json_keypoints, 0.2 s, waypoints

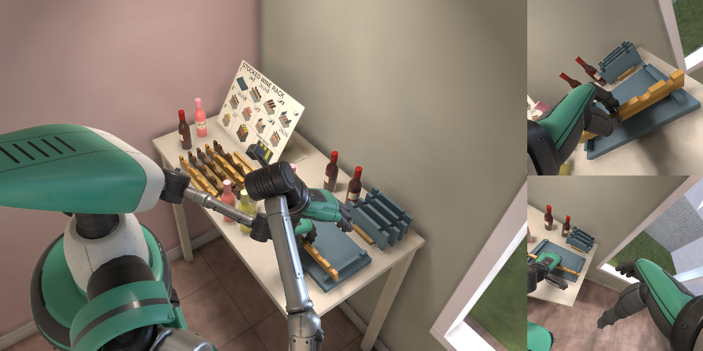R 397 -153 437, 0 0 -100, 100 0 0, 96, tips 15 -12 123, 21 106 124, 4 106 125, -13 107 122, -28 104 102. L 523 46 71, 24 3 -97, -96 -18 -24, 6, tips 15 -38 123, 23 -59 125, 6 -59 124, -9 -41 57, -20 -38 54. Base. Camera 86 -576 1093, 31 64 -70, 91 -42 1
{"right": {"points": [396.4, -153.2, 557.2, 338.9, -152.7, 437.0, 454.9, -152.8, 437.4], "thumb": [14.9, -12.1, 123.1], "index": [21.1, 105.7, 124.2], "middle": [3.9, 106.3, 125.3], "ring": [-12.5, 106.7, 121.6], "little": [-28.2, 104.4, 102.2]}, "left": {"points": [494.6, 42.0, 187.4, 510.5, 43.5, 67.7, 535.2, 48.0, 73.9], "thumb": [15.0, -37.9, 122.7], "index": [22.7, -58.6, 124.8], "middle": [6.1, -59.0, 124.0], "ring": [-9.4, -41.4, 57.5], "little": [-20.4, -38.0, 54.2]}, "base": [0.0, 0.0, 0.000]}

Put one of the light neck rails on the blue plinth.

{"right": {"points": [396.4, -152.1, 557.3, 338.3, -152.2, 437.4, 454.3, -152.2, 437.3], "thumb": [14.9, -12.0, 123.1]}, "left": {"points": [495.0, 42.4, 186.4, 513.7, 44.2, 67.5, 532.8, 47.7, 72.2], "thumb": [17.5, -57.4, 114.3], "index": [21.3, -47.6, 120.4], "middle": [5.8, -50.0, 119.7], "ring": [-9.6, -41.5, 57.0], "little": [-19.5, -38.3, 54.3]}, "base": [-0.1, 0.0, 0.000]}
